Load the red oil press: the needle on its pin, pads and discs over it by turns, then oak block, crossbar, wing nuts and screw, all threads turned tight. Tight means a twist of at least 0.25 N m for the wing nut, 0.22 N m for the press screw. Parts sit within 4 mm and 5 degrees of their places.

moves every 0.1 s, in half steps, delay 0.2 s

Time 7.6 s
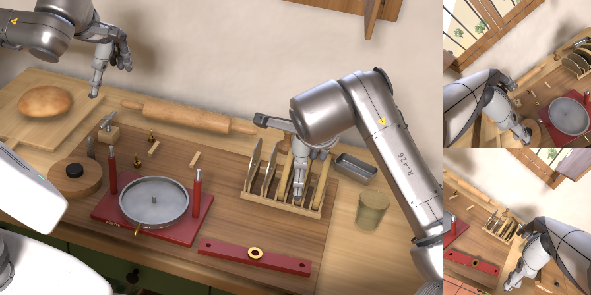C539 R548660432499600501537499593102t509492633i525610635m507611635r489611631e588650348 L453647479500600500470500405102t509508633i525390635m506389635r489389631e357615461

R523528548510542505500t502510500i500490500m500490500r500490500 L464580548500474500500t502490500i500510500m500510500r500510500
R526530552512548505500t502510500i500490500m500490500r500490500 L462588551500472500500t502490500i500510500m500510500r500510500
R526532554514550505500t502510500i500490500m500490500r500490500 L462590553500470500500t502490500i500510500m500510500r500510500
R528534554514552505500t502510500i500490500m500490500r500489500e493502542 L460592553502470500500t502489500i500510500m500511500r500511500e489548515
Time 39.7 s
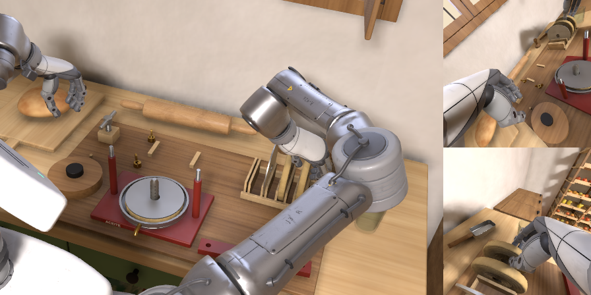C539 R564702485512593536595499470017t516534634i525566636m507567635r488568631e565630398 L423679497500600500430500428030t515472634i525426635m506426635r489426631e322624445

Rt500499500i500499499m500495500r500495500
R500500498t501507498i499494498m500499499r500493500
R500498498t502519494i498488497m500497498r500497499
R500492498t503530488i497483494m499494496r501495498
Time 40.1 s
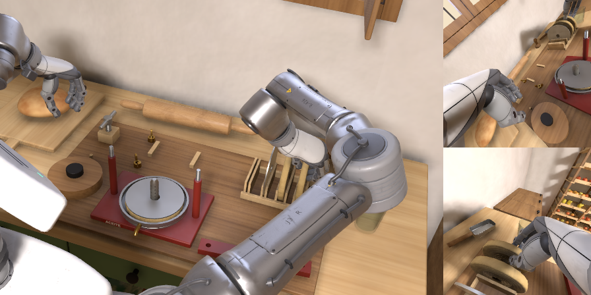C539 R564702485512593536595499470014t516533634i525564635m507563636r488563632e565630398 L423679497500600500430500428030t515472634i525426635m506426635r489426631e322624445

R498482498t504531487i497483493m499493496r501494498
R498462498t503531487i498482492m500492496r500495498
R498444496t503530488
R499432492t503530487m500493497r500494498
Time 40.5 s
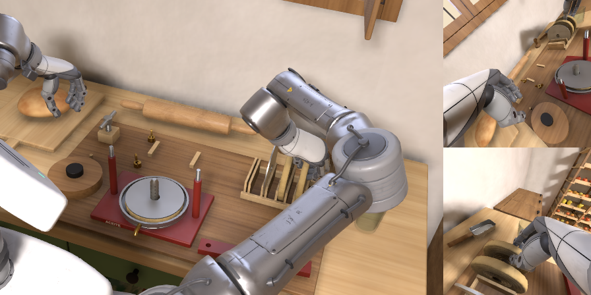C539 R564700485512593536596499470010t516536634i524562636m506563635r489562632e565629397 L423679498500600500430500428030t515472634i525426635m506426635r489426631e322624445

R495428486t503531487i496483493r500495498
R491430465t503531487
R482436445t503531487r500494498
R473442428502502504500t503530487
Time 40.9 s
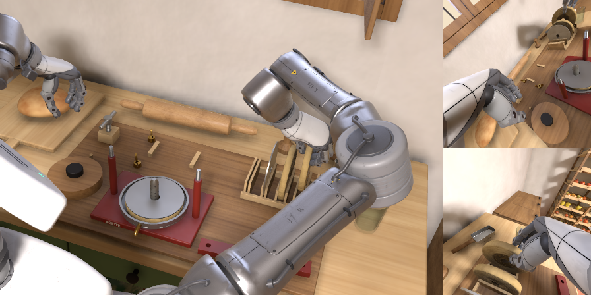C539 R563686483512593536596499470010t516536634i526561635m507562635r488562632e565622392 L423679497500600500430500428030t515472634i525426635m506426635r489426631e322624445

R462444421505502510500t503530487
R449444434508504523500t503530487i496482492
R437444453512504533500t503530487e511482459
R424456474515504541500t503530487e508492471
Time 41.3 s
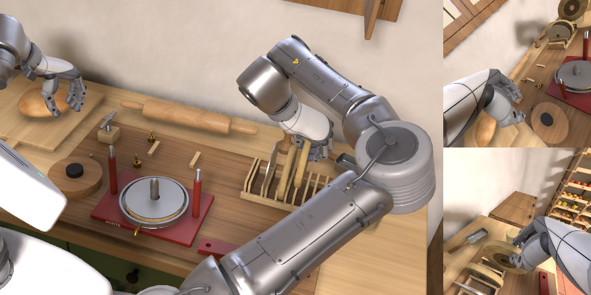C539 R556674468507592539595505470010t516536634i526562636m507562635r488562632e569616380 L423679497500600500430500428030t515472634i525426635m506426635r489426631e322624445

R409470485519504547500t503530487e509504483
R398486491520506552500t503530487e511512491
R392496492520506554500t503530487
R390502492520504552500t503530487
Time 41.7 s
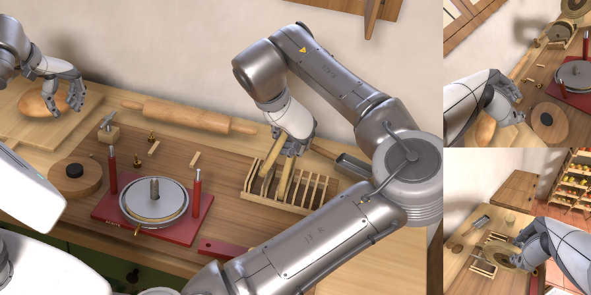C539 R538665464481584551587538469010t516536634i525562636m507562635r488562632e571615375 L423679497500600500430500428030t515472634i525426635m506426635r489426631e322624445

R388504490520504552500t503530487
R388504490520504552500t503530487
R392508490520504552500t503530488e510526505
R402520491518504549500t503530488m499494498e510528505
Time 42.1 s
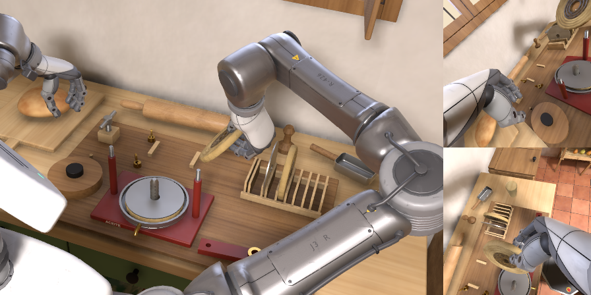C539 R513665463456564563566571474010t516536634i525562636m507562635r488561632e574620375 L423679497500600500430500428030t515472634i525426635m506426635r489426631e322624445

R418534492517504543500t503530488
R440556494513502535500t503530487
R458574495512500529500t503530487
R470588496510500527500t503530487
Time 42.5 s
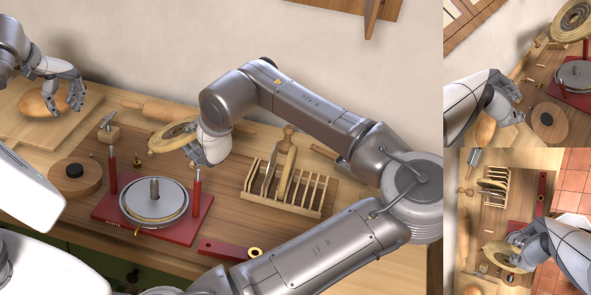C539 R493670462442538572539591483010t516536634i525562636m506562635r488561632e576626377 L423679497500600500430500428030t515472634i525426635m506426635r489426631e322624445

R476592494508502525500t503530487
R480586493509502521500t503530487
R484574493507500517500t503530487e507550511
R488552495505500512500t503530487i497481492e501532510
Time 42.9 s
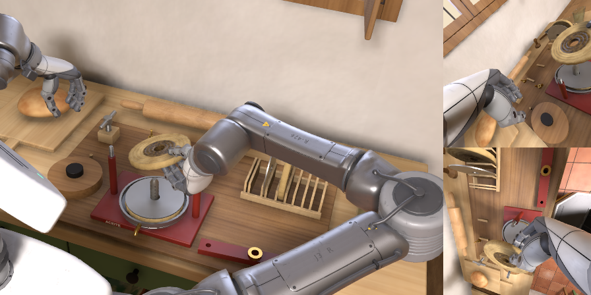C539 R486690462438520576520598491010t516536634i525562636m506562635r488561632e578639379 L423679497500600500430500428030t515472634i525426635m506426635r489426631e322624445

R492532495t503530487r501494497e501524508
R496514498t503530487e502518506
R498504498500500502500t503530487i495482492e502506502
Rt503530487r500495498
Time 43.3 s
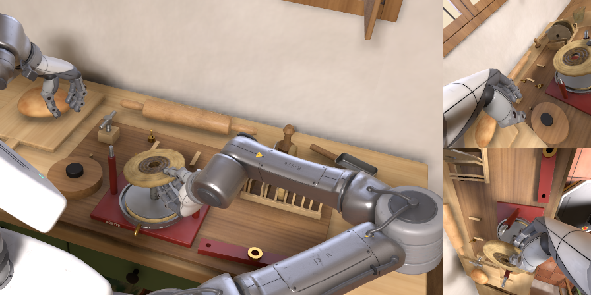C539 R484698462437515576515599493010t516535634i527561635m506562635r489562632e579644381 L423679497500600500430500428030t515472634i525426635m506426635r489426631e322624445

Rt503531487
Rt503530488
Rt503530488
Rt503530488
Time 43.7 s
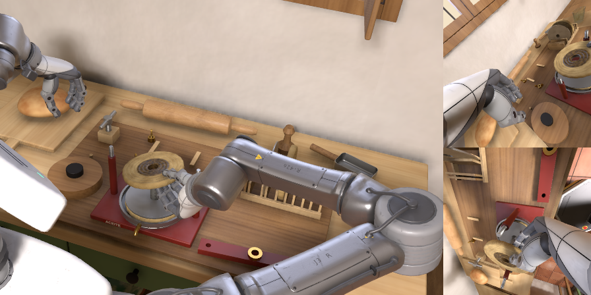C539 R484698462437515576514599492010t516536634i524562636m506562635r489561631e579644381 L423679497500600500430500428030t515472634i525426635m506426635r489426631e322624445

R498496500t503530487
Rt503530487
Rt503530487
Rt503530487
Rt503530488
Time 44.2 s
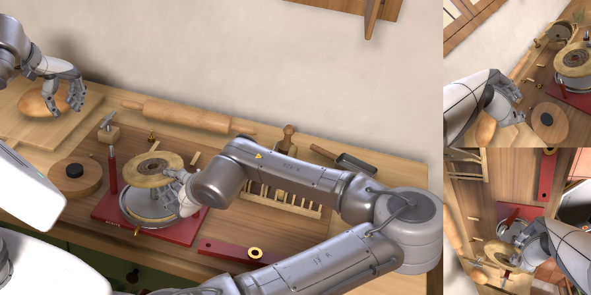C539 R484698462437515576514599492010t516536634i524562636m506562635r489561631e579644381 L423679497500600500430500428030t515472634i525426635m506426635r489426631e322624445

R500500498t503530488m500495498
R500504498502502502500t503530488
R500512498t503530487
R502518496500500504500t502530487
R502520498t502530487
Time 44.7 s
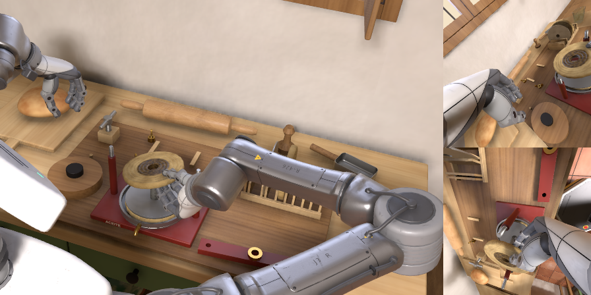C539 R484699462437514576513599493010t516536634i524562636m506562635r489561631e579645381 L423679497500600500430500428030t515472634i525426635m506426635r489426631e322624445

R502520498498500502500t502530487
R500520498498500500500t502530487
R498520498496500498500t502530488
R498522498494500496500t502530488
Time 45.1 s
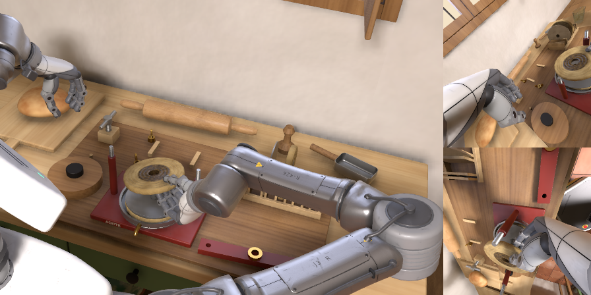C539 R485704463437515576512599491010t516536634i524562636m506562635r489561631e579648382 L423679497500600500430500428030t515472634i525426635m506426635r489426631e322624445

R500522498494500494500t502530487
R500520498494500494500t501516495i499490497m500497499r500498499
R498514500t500501500i500499500m500499500r500499500
R498506498498500500500t500499500i500501500m500501500r500501500
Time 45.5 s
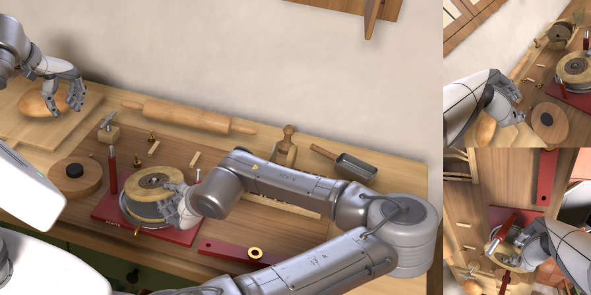C539 R484710463437521575516598486011t516535634i525562636m506562635r489562631e578650384 L423679497500600500430500428030t515472634i525426635m506426635r489426631e322624445

hold
R500498498t500501500i500501500m500501500r500502500
Rt500500499i500501500m500501500
Rt499496499i499505499m500505499r500505500
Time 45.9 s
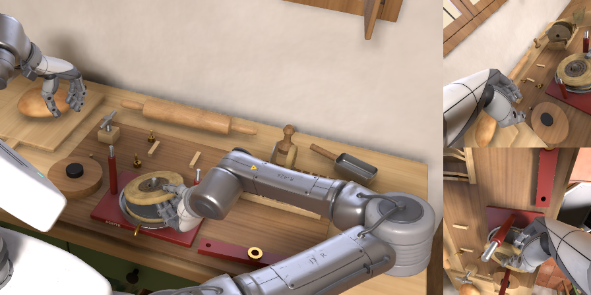C539 R484711463437522575516598485015t516533635i525564636m506564635r489563631e578650385 L423679497500600500430500428030t515472634i525426635m506426635r489426631e322624445

Rt500497500i499506499m500506500r500506500
R502500494t500499500i500505499m500506500
R507500488i501503499
R513502481m500501500
